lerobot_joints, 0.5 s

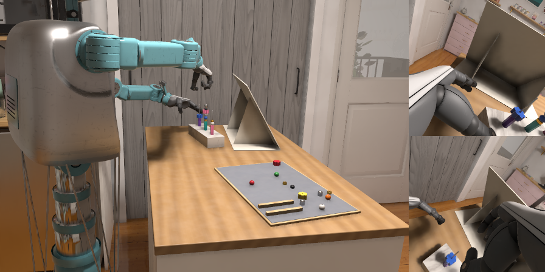R joints 91 -6 -85 53 56 -65 66, 618 92 208, 0 17 -98, 100 3 1, 20, tips 17 23 106, 17 71 107, 6 44 74. L joints 52 15 2 35 78 -67 -6, 635 193 94, -8 -92 -37, -99 4 12, 96, tips 15 12 123, 21 -106 124, 4 -106 125. Torso joints 382. Base. Camera -360 -1256 463, 57 77 -27, 81 -59 2
{"right_j1.pos": 91.3, "right_j2.pos": -5.7, "right_j3.pos": -85.4, "right_j4.pos": 53.0, "right_j5.pos": 56.5, "right_j6.pos": -65.2, "right_j7.pos": 65.8, "right_grip.pos": 20, "right_thumb_x.pos": 17.0, "right_thumb_y.pos": 22.7, "right_thumb_z.pos": 106.0, "right_index_x.pos": 17.1, "right_index_y.pos": 70.8, "right_index_z.pos": 107.4, "right_middle_x.pos": 6.1, "right_middle_y.pos": 43.7, "right_middle_z.pos": 73.8, "left_j1.pos": 51.7, "left_j2.pos": 14.6, "left_j3.pos": 1.8, "left_j4.pos": 34.8, "left_j5.pos": 77.8, "left_j6.pos": -67.5, "left_j7.pos": -6.0, "left_grip.pos": 100, "left_thumb_x.pos": 15.2, "left_thumb_y.pos": 12.0, "left_thumb_z.pos": 123.1, "left_index_x.pos": 21.2, "left_index_y.pos": -105.6, "left_index_z.pos": 124.2, "left_middle_x.pos": 4.1, "left_middle_y.pos": -106.2, "left_middle_z.pos": 125.3, "t1.pos": 381.7, "forward.pos": 0.0, "left.pos": 0.0, "turn_left.pos": 0.0}

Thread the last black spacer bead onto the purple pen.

{"right_j1.pos": 100.8, "right_j2.pos": 1.1, "right_j3.pos": -79.6, "right_j4.pos": 63.4, "right_j5.pos": 58.2, "right_j6.pos": -83.0, "right_j7.pos": 75.8, "right_grip.pos": 21, "right_thumb_x.pos": 16.9, "right_thumb_y.pos": 22.5, "right_thumb_z.pos": 106.0, "right_index_x.pos": 17.1, "right_index_y.pos": 70.9, "right_index_z.pos": 107.3, "right_middle_x.pos": 6.1, "right_middle_y.pos": 43.7, "right_middle_z.pos": 74.0, "left_j1.pos": 51.7, "left_j2.pos": 14.6, "left_j3.pos": 1.7, "left_j4.pos": 35.0, "left_j5.pos": 77.7, "left_j6.pos": -67.4, "left_j7.pos": -5.8, "left_grip.pos": 100, "left_thumb_x.pos": 15.1, "left_thumb_y.pos": 11.9, "left_thumb_z.pos": 123.1, "left_index_x.pos": 21.2, "left_index_y.pos": -105.6, "left_index_z.pos": 124.3, "left_middle_x.pos": 4.1, "left_middle_y.pos": -106.1, "left_middle_z.pos": 125.3, "t1.pos": 381.7, "forward.pos": -0.3, "left.pos": -0.1, "turn_left.pos": 0.0}
